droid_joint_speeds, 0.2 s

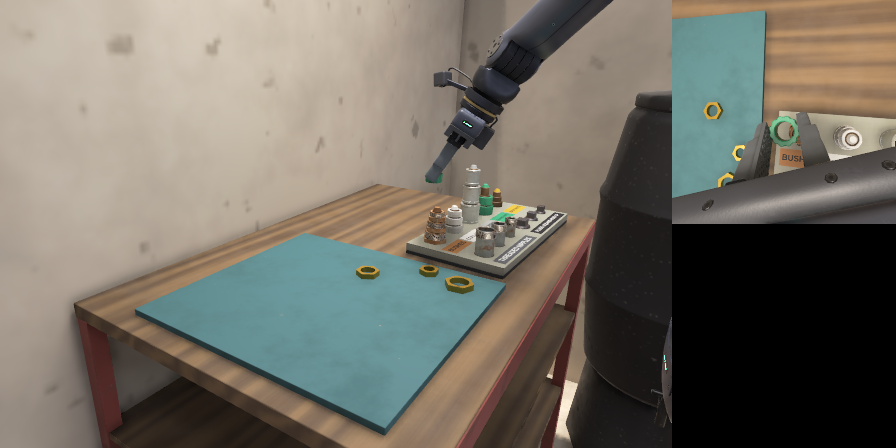R joints 27 35 92 37 35 110, 556 -161 978, 48 15 -87, 29 -96 0, 29. Torso joints 530. Base. Camera 204 628 1168, 55 -77 -32, -81 -59 0

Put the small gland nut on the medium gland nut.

[0.41, 0.05, -0.31, -0.16, 0.26, 0.18, 1.00, 0.000, 0.000, 0.000, 0.00]
